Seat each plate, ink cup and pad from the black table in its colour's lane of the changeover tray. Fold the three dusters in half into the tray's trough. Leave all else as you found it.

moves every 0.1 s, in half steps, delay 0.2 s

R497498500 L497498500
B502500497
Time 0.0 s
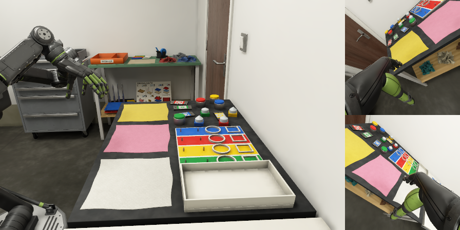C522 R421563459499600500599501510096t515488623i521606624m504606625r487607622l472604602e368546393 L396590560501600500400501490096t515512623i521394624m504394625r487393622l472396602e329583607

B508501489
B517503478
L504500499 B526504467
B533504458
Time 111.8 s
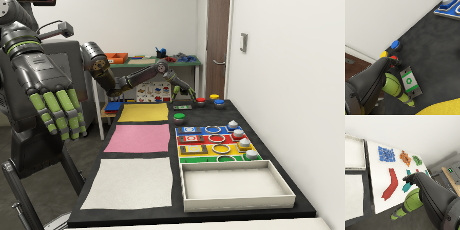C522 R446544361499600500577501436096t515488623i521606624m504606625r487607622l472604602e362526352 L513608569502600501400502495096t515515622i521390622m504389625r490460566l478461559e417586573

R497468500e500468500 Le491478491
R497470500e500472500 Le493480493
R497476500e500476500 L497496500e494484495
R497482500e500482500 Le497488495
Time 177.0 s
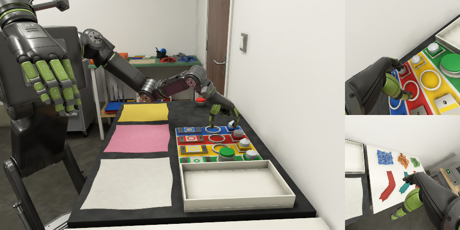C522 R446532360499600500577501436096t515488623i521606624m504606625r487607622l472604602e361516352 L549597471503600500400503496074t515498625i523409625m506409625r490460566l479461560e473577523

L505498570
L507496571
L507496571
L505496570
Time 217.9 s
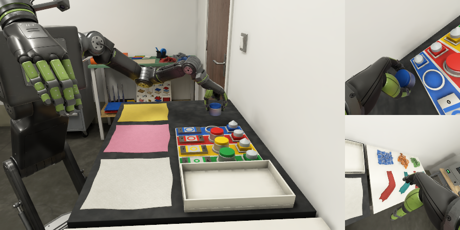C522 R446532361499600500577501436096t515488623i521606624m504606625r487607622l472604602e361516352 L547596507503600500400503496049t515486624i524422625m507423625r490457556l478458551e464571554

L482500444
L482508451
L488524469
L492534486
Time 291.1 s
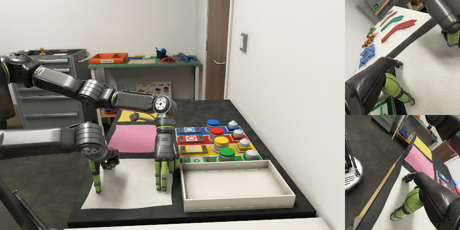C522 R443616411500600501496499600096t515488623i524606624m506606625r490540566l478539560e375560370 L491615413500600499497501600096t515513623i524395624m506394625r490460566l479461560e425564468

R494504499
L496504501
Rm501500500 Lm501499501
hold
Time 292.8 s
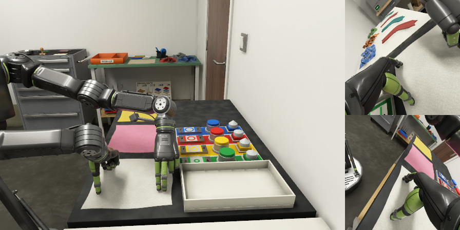C522 R443617411500600502497498600096t515488623i524606624m507606625r490540566l478539560e375560371 L491615413501600497497503600096t515512623i524395624m506394626r490460566l479461560e425564469

Lt500500499m499497499
Lt500502499
Rt501502501 Lt500503498m499496499
Lt500503498
Lt500501500
Lt500498502m500497500
hold
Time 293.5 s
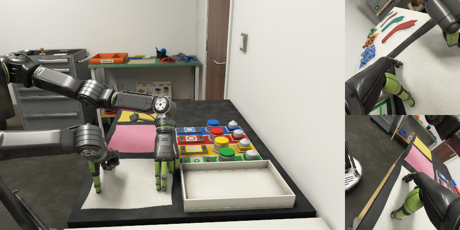C522 R443617411500600502497498600096t516491623i524606624m506607626r490540566l478539560e375560370 L490615413501600497497503600096t515515621i524395624m506394625r490460566l479461560e425564469

Lt500498501m500497501
hold
hold
Lt501498501
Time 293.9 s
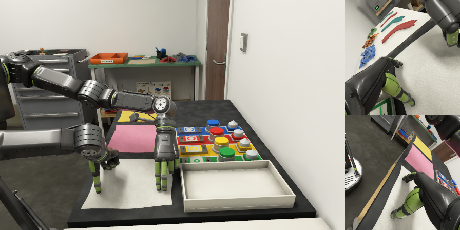C522 R443616411500600501497499600096t516492623i524606624m506607626r490540566l478539560e375560370 L491615413501600497497503600096t515514623i524395624m506394625r490460566l479461560e425564469

Rm500500499
hold
hold
Rt500501500 Lm500496500
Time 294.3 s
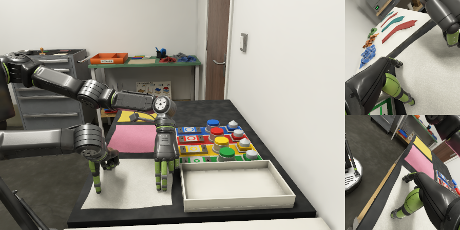C522 R443617412500600501497499600096t516491623i524606624m506607625r490540566l478539560e375560371 L491615413501600497497503600096t515512623i524395624m506394626r490460566l479461560e425564469

R496502498500500500500m500500501 L493504500500500500500
L493504500498500501500
Lm500497499
R496504501 Lm500502500
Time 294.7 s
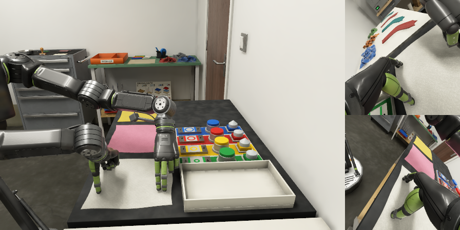C522 R443617411500600501497499600096t516492623i524606624m506607625r490540566l478539560e375560370 L490615413501600496497504600096t515513623i524395624m506391626r490460566l479461560e425565469

Rm500499501 L494506502m500503500
Lm500503500
Lt502497501
Rt501501501 Lm500502500
Lm500502500
L496504501
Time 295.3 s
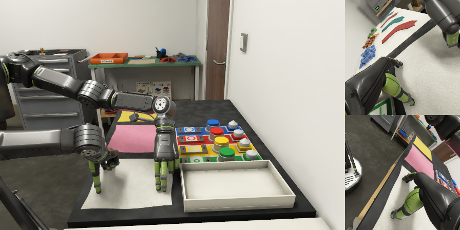C522 R443617412500600502497498600096t515491623i524606624m506606625r490540566l478539560e375560370 L490615413500600497497503600096t514513623i524395624m506392625r490460566l479461560e425565469

R496504498t501501499 Lm500503500
Rt501501499
Rt500501500 Lt503496502
hold
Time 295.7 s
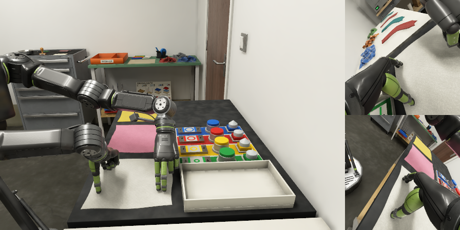C522 R443616412500600502497499600096t516491623i524606624m506606626r490540566l478539560e375560370 L490615413500600497497503600096t514513623i524395624m506393625r490460566l479461560e425564469

Lm500501501
hold
hold
hold
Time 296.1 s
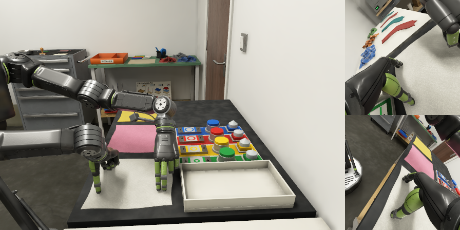C522 R443616412500600502497498600096t516492623i524606624m506606626r490540566l478539560e375560370 L490615413501600497497503600096t515512623i524395624m506394625r490460566l479461560e425564469

hold
hold
Rm500500499
Lt503496501m499500500
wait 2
Rm500500501
Rt499511502i500490502m500493501 Lt501488502i500505501m500505500
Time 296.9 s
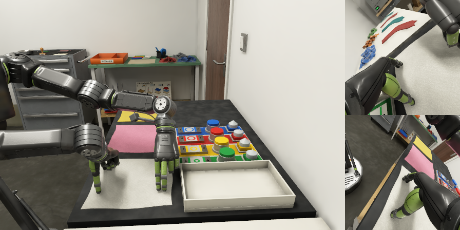C522 R443617412500600501497499600096t516492623i524606624m506606624r490540566l478539560e375560371 L490615413501600497497503600096t515513623i524395624m506394625r490460566l479461560e425564469

Rt499510502 Lt500489502
Rt499509501 Lt500491502i500506501m500505500
Ri500495500m500494500 Lt500496501i500505500m500506500
Rt500506500i500495500m500494500 L494506499500500500500m500506500
Rt500507501 Li500504499m500506500
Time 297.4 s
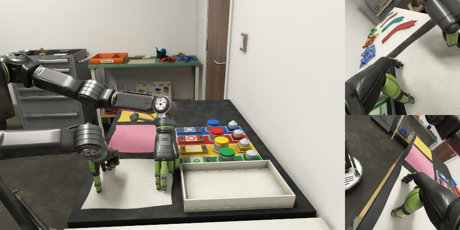C522 R443616412500600501497499600090t515496624i524598625m506603625r490540566l478539560e375560371 L490615413500600497497503600096t515509623i524400626m506397625r490460566l479461560e425564469

Rt500508501i500494500m500493501 Li500504500m500506501
Rt500503501i500494500m500493501 Li500505500m500506501
R496502501i500494500 Li500506501m500506501
Ri500494500 Li500505500
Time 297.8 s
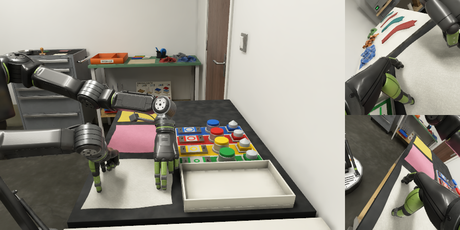C522 R443616411500600501497499600084t515497624i524593625m506600625r490540566l478539560e375560371 L490615413501600497497503600093t515511623i524406625m506400625r490460566l479461560e425565469

Rt500501500i500494500 Li500505500
Ri500494500m500495500
Ri500494500m500495500 Li500505500m500501500
Ri500494500m500500501 Li500505500
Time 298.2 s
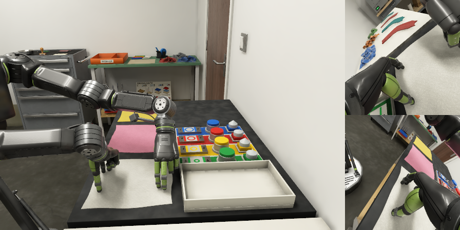C522 R443616412500600501497499600080t515496624i523587625m506597625r490540566l478539560e375560371 L490615413501600497497504600090t515511623i524411625m506401625r490460566l479461560e425565469

Rm500501500 Li500505500
Ri500495500 Li500505500
Ri500495500 Li500505500
hold
Lt500493502i500501500
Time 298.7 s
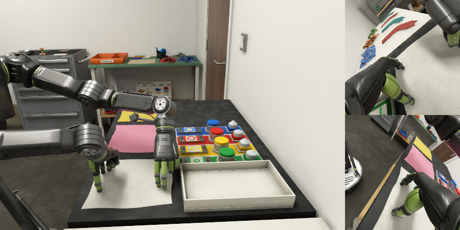C522 R443616412500600501497499600078t515496624i524582625m506596625r490540566l478539560e375560370 L490615413501600497497503600089t515511623i524414625m506400625r490460566l479461560e425565469

R497504495500500500500i500495500 Lt500489502i500503500m500503500l500500499
Lt500484503i499505500m500506500r500500497l501500497
Rt500504500i500499500m500499500 Lt501483503i499506500
Rt500508501i500498500m500496500r500500499l501500499 Lm500506501r500500497
Rt500513502i500495500m500494501r500500497l501500497 Lt501485502i500505500r500500497l501499497
R496504498t501514502i500494500m500494501
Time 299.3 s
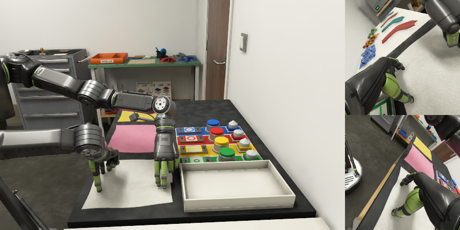C522 R443616412500600502497498600077t515496624i524581625m506596625r490540566l478539560e375560371 L490615413501600497497503600082t514507624i523416625m506404625r490460564l479461557e425565469

Rm500495500r500500497l501500497 Li500503500m500504500r500500497
Rr500500497l501500497 Lt501488501i500503500r500500497l500500498
Rt501511500i500498499 Lt501488501m500504500l500500498
Ri500497500m500497500r500500497l500500498 Lt501487501m500504500r500499497l500500498
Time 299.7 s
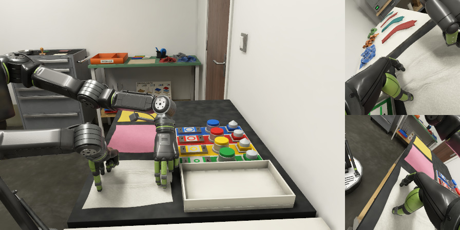C522 R443616411500600501497499600068t515501625i524577625m506592625r490540563l479539557e375560370 L490615413501600497497503600075t515503625i523421625m506406625r490460560l479460555e425565469

Rt501511500r500500497l500500498 Li500502500m500504500l500499498
Rt501511500i500497500m500497500l500500498 Lm500504500
Rt501511500i500496500m500496500r499501497l500501498 Lt500487501i500502500m500504500r500499499
Rt501511500m500496500 Li500502500l500499499
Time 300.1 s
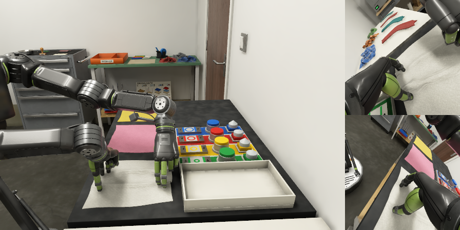C522 R443616411500600501497499600063t515504625i524575625m506589625r491540559l479539554e375560370 L490615413501600498497502600072t515501625i523422625m506408625r490459557l479460552e425564469

Rt501512500i499496500m500496500l500501499 Lr499499499
Rt501512500i499495500m500496500r500501499l500501499 Li500502500m500503500r499499499
Ri499494499
R497504500t501512499m500497499r500502499l500501499 L494506499t501487500m500503500
Rt501512499i500494499m500497499l500501499 Li500502499
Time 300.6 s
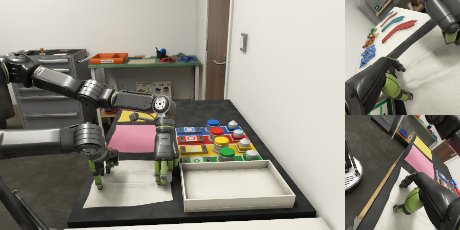C522 R443616411500600501497499600055t515508625i523572625m506583625r490541557l478541552e375560371 L490615413501600498497502600069t515500625i524423625m506409625r490458556l478458551e425564469

Rt501512499 Li500503499m500503500
Rt500512499i500496500m500497500 Lt501488500i500503500m500504500
Rt500512499m500497500 Lt501488500i500503500m500505500
Rt501512499i500496499m500496500 Lt501488500
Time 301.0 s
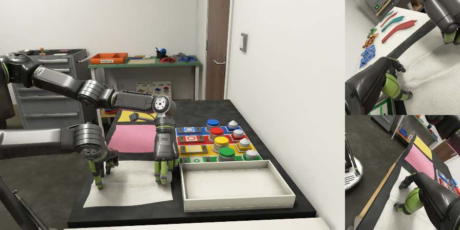C522 R443616411500600500497500600046t515512624i523567625m506580624r490543556l478542551e375560371 L490615413501600498497502600064t515497624i523426625m506411625r490458556l478458551e425565469

Rt501511499i500496499m500496500 Lt501487500i500503500m500505500
Rt501511499i500496500 Li500503500
Rm500497500 Lt501487500i500503500m500504500
R495502503t501510499i500497500 Li500503499m500505499
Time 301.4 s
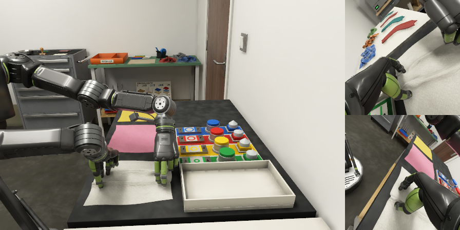C522 R443616411500600500497500600037t515516624i523562624m506576624r490543556l478542551e375560371 L490615413501600498497502600057t515494624i523429625m506414625r490458556l478458551e425565469

Rt501510499i500497500m500497500 L494506499t501487499
Rt501509499i500497500m500497500 Li500502500
Ri500497500m500497500 Lt501487499i500502500m500502500
Rt501508499i500497499m500497500 Lt501487499i500503500m500503500
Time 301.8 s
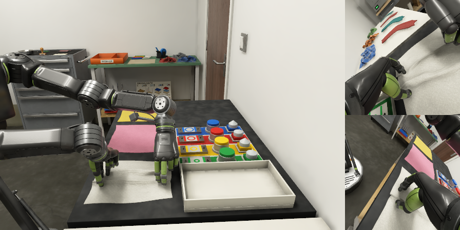C522 R443616411500600501497499600028t515522623i523559624m506573624r490543556l478542551e375560370 L490615414501600498497502600051t515491624i523432624m506419625r490458556l478458551e425565469

Rt501507499i500496499m500497500 Li500503500m500504500
Rt501507499 Lt501487500i500503500m500504500
R496504501i500497500m500498500 L495504496i500503500
Rt501507499i500498500m500498500 Lt501488499i500503500m500503500
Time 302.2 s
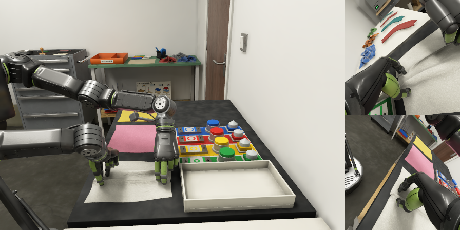C522 R443616411500600501497499600021t515527623i523555624m506569624r490543556l478542551e375560370 L490615414501600498497502600044t515487624i524435624m506422625r490458556l478458551e425565469

Ri500498500m500498500 Lt501488499i499503500m500503500
Rt501507499i500498500m500498500 Lt501488499i499503500m500503500
Rt501507499i500498500m500498500 Lt501488499i500504500m500504500
Rt501508499i500498500m500498500
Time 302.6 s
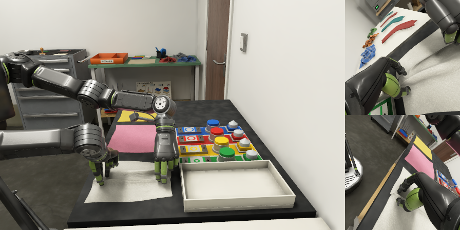C522 R443616411500600501497499600017t515528623i523553624m506567624r490543556l478542551e375560370 L490615413501600498497502600037t515483624i523438625m506425625r490458556l478458551e425564469

Ri500498500 Lt501489498i500504499m500504499
Rt501508499i499498500m500498500 Lt501489498i500504499m500504499
Rt501509499i499498500m500498500
Rt501509498i500497499m500498499 Li500503500
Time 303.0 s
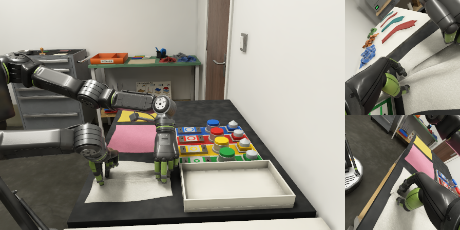C522 R443616411500600501497499600014t515528624i523551624m506565624r490543556l478542551e375560370 L490615413501600498497502600028t515478624i523442624m506429624r490458556l478458551e425564469

Rt501510498m500498499 Lt501493499m500502500
Ri500497500m500498500 Lt501493499i499503500
Lm500502500
Lt500494499i499503499m500502500
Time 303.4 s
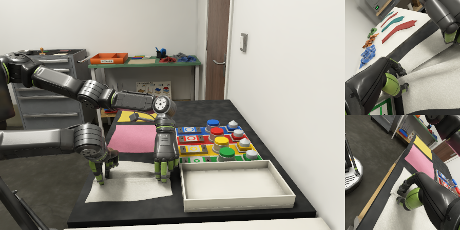C522 R443616411500600501497499600010t515530624i523549623m506563623r490543556l478542551e375560370 L490615413500600497497503600020t515473623i523444624m506432624r490458556l478458551e425565469

Rt501509498i499497499m500498500 Lt500495499i500503499m500503500
R495504503 Lt500495500
R495502503t501510498 L496504501i500503500
Rm500499500 Lt500495500m500502500
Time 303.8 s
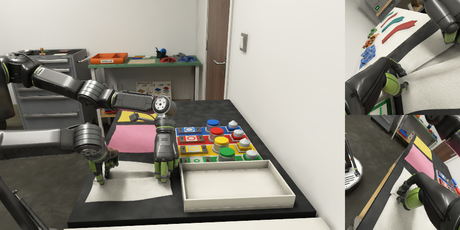C522 R443616411500600501497499600008t515531624i523548624m506560624r490543556l478542551e375560370 L490615413500600497497503600014t515470623i523447624m506434624r490458556l478458551e425565469

Rt501509498i500497499m500499500 Lt500494499i499503500m500502500
Lt500494499i500504500m500503500
Rt501509498i499496499m500499500 Lt500493498i500504499m500503499
Lm500503499
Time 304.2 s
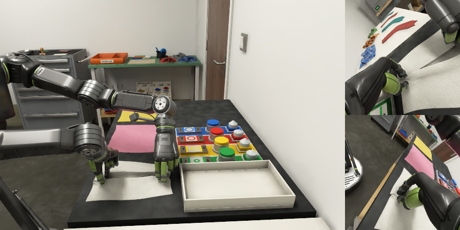C522 R443616411500600501497499600006t515533624i523548625m506559624r490543556l478542551e375560370 L490615413500600497497503600011t516468623i523449624m506436624r490458556l478458551e425565469

Rt501509498m500499500 Lt500493498i499503499
Ri499495498m500498499
Rt501510497
Lm500501500
hold
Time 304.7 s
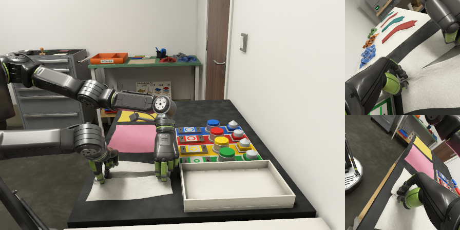C522 R443616411500600501497499600003t515534624i524548625m506557623r490543556l478542551e375560370 L490615413500600497497503600008t516468623i524451624m507439624r490458556l478458551e425565469

hold
Lt500492498i500503499m500501500
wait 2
Rt501505499i500501500m500504501r500500501l500500501 Lt500498500i500496501m500496501r500500501l500500501
R497502502500500500500t500489501i502519503m501517503r500499504l501498503 L494504499503500500500t499518504i503474505m500478504r500501504
Rt500473501i502537502m500528503r500498508l501497505 Lt499538502i503454503m500463503r500502508l501502505
Rt500468501i500541501m500530501r500499505l501498507 Lt500540500i502455501m500461500r500501505l501502507
R496504501t501469499i499535499m500521499 L494510502t501540493i499457495m499467496
Ri497531496m500511499r500500502 Lt501527492i496462489m499480496r500500502l500501504
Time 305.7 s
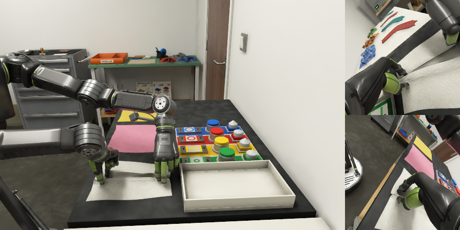C522 R443616411500600501497499600035t515520625i524564626m506577626r490541561l479539555e375560370 L490614413500600498497502600053t515489627i525428629m507413628r490459561l478460554e425564468

Rt500495499i498526495m500503500l500500502 Lt501521492i495471488m499492498l500500502
Rr500500502 Li497484492m500499500r500500502
Ri501497501r500500502 Lt500496502i501505503m500501501r500500502
Rt499502500i502490503 Lt499489505i503510505
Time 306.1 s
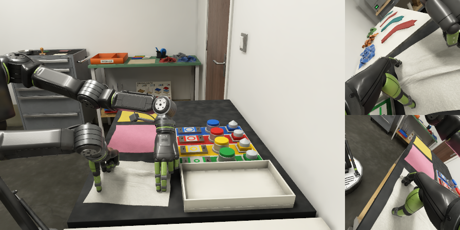C522 R443616412500600501497499600082t515498624i522601623m506591625r490541564l479539559e375560370 L490615413500600498497502600096t516523619i521383619m506390624r490459564l478461559e425565469

Rt499503500 Li502510505m499502501
Ri501495501m500502500r500499501 Lt500493503m499502501
Rt499503500 Li500503501m499502501
Rt500504500 Lt500496501m499503501
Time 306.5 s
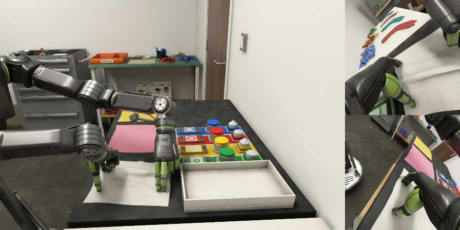C522 R443616411500600501497499600078t515499624i524593625m506591625r490541566l478539560e375560370 L490615413500600497497503600096t515515622i523392624m507391625r490459566l478461559e425565469

Rt500504501
Rm500502501 L496500501497500500500t500496501m499504501
Rt500504501 L495498503493500500500
L496500508493500500500t500496502
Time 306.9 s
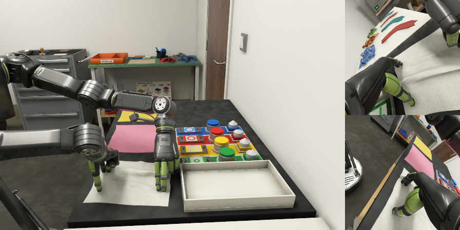C522 R443616411500600501497499600077t515500624i524592625m506592625r490540566l478539560e375560370 L490615413500600497497503600096t515513622i523394624m506392625r490459566l478461559e424565469

L496502512m501500500
Rt499504500 L497504517
L497506517t500498500
L497506517t500501499
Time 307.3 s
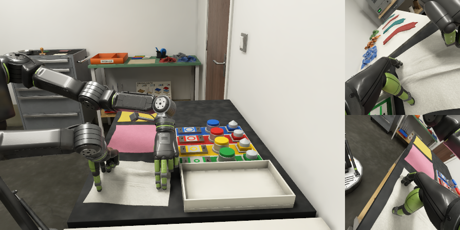C522 R443616411500600501497499600076t515501624i524592625m506592625r490540566l478539560e375560370 L490614414501600494497506600096t515510624i523394624m506395626r490459566l478461559e424567472

L498506518t500503499m500499500
L500504520t500506499
L500504520t500508498
Rm500501500 L497506520t500508498
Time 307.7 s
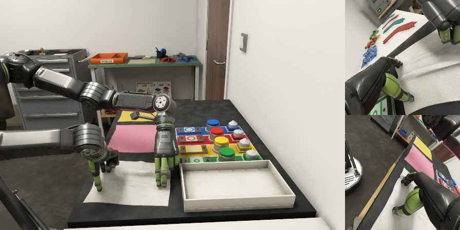C522 R443616411500600501497499600075t515502624i524592625m506592625r490540566l478539560e375560370 L491614417501600494497506600096t516505624i523394624m506394626r490459566l478461559e424568474

Rt500503501 L497506520t500508497
L497506517t500508497
hold
Rt500504500 Lt500506498
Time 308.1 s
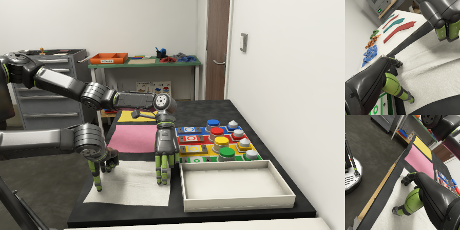C522 R443616411500600501497499600075t515502624i524592625m506592625r490540566l478539560e375560370 L491614419501600494497506600096t515509624i523394624m506394626r490459566l478461559e424569476

hold
hold
R497498502 L498498504
R497494502 L498494504t500503499
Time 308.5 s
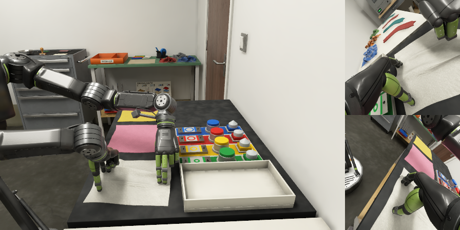C522 R443616411500600501497499600075t515502625i524592625m506592625r490540566l478539560e375560370 L491615420501600494497506600096t515514623i523394624m506394626r490459566l478461559e424569477

R497486502 L497488502t500501499
R494480499t500501500m500499500e504482495 L494480499t500497501
R493478497t500498500e504482495 L494476499t500496501
R495480496t500497500 L494478499t500496502
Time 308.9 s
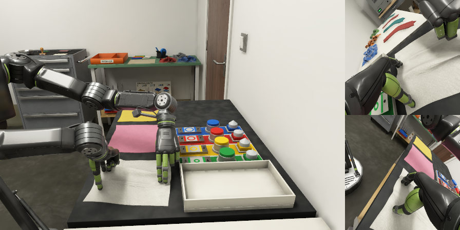C522 R443615412500600501497499600072t515505625i524592625m506593625r490540566l478539560e375558369 L491614421500600494497506600096t515517621i523394624m506394626r490459566l478461559e424569477

R494484499500500500500 L496484501
R496488501 L496488501
hold
hold
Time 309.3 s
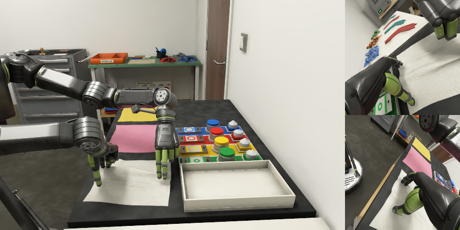C522 R443611411500600501497499600074t515503625i524592625m506592625r490540566l478539560e375556368 L491610421500600493497507600096t515512623i523394624m506394626r490459566l478461559e425568478

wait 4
L497496500
hold
hold
hold
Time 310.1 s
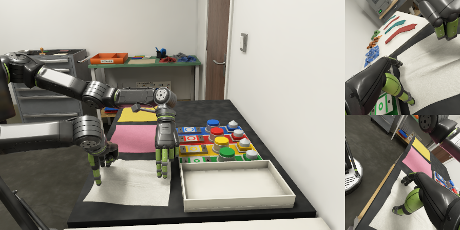C522 R443611412500600501497499600074t515502625i524592625m506592625r490540566l478539560e375556368 L491610421500600493497507600096t515512623i523394624m506394626r490459566l478461559e425568478

Rt500510500i500486501m500488500 L495498496t500487501i500516501m500512499
R497498502499502498500 L494498495
R495498503499504498500t500510500i500488500m500488500 L494498492500502497500t500486501i500513500m500511499
R495498503500504497500t500509500i500495500m500493500 L493500490502504496500i500511500m500512501
R496498505500504497500t500509500i500494500m500495500 L492500489503504498500t500489500i500513500m500513500
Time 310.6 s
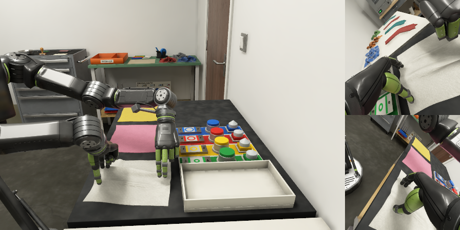C522 R443611412500600500498500600055t515511625i524580626m506582626r490540566l478539560e375556367 L491610420501600493497507600081t515502624i523409625m506404625r490459566l478461559e425568477

R496500505500504497500t500498500i500499500m500499500 L492498489503504498500t500487499i500513500m500512500
R496500505500504497500t500502499i500495499m500496499r500500499l500500499 L492498489t500500498i500506500m500512500
R496498505499506498500t500503500i500498500m500497500r500501500l501500500 L490498490502504496500t500493499i500505500m500506500
R496498505499506498500t500506499i500496499m500498499r500500499 L490498490t500492499m500505500
